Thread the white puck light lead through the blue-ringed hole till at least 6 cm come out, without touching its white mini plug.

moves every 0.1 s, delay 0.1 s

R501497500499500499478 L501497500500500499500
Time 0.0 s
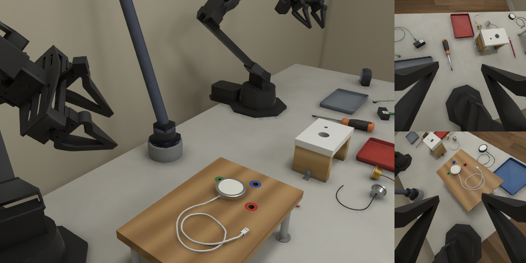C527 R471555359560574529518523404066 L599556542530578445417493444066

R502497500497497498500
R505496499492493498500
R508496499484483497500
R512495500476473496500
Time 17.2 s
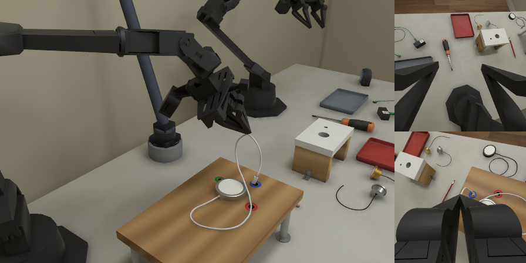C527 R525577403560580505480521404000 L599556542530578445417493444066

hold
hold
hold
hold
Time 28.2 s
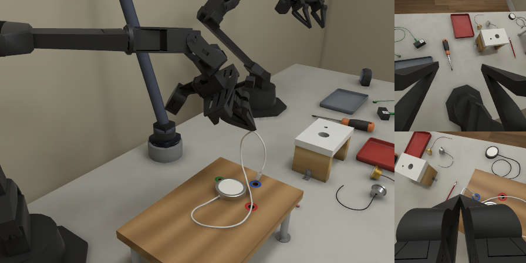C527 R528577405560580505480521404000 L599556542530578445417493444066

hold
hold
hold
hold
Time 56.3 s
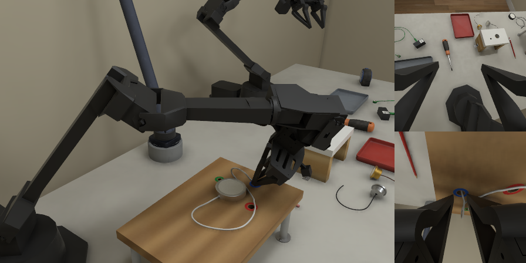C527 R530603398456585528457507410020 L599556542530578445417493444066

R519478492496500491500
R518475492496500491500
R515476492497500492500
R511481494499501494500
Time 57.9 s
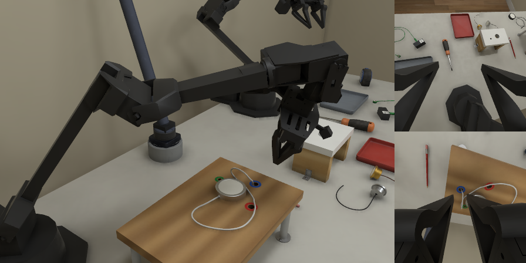C527 R538584393486598512461506408020 L599556542530578445417493444066

R491464498487500466500
R489465497487500466500
R485466497488499467500
R480468498488498467500
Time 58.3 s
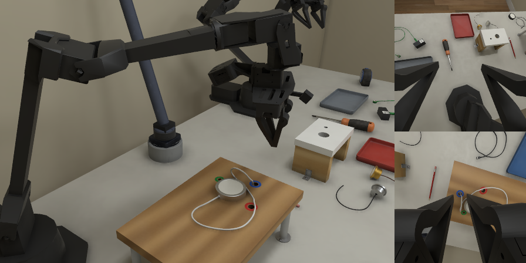C527 R536577393515599498462504408020 L599556542530578445417493444066

R478471498491498473500
R478475497494498480500
R483481497497499488500
R489485496
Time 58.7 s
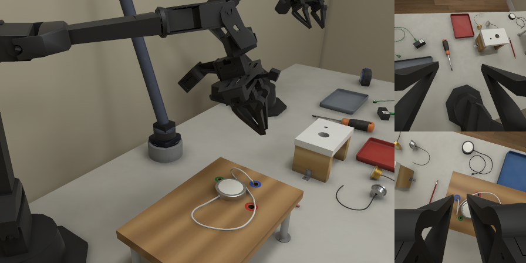C527 R529571394542590486465502406020 L599556542530578445417493444066

R494488497500500495500
hold
R498489499
hold
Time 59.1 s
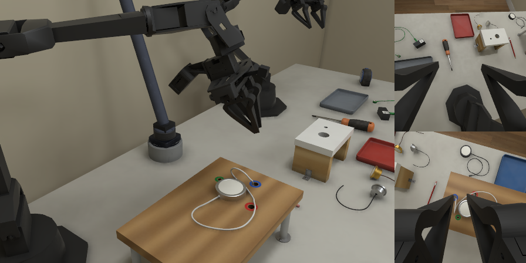C527 R528570393544588485465502406020 L599556542530578445417493444066

hold
hold
hold
hold
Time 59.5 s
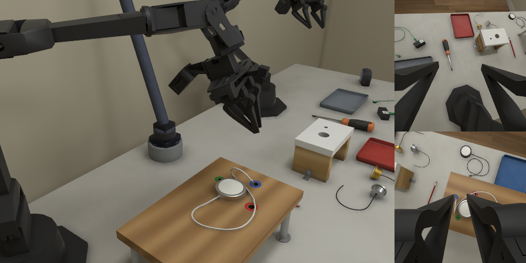C527 R528570393544588485465502406020 L599556542530578445417493444066

hold
hold
hold
hold
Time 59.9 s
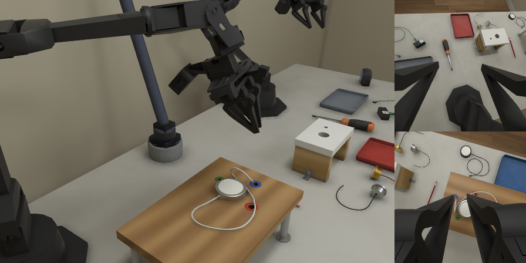C527 R528570393544588485465502406020 L599556542530578445417493444066

done
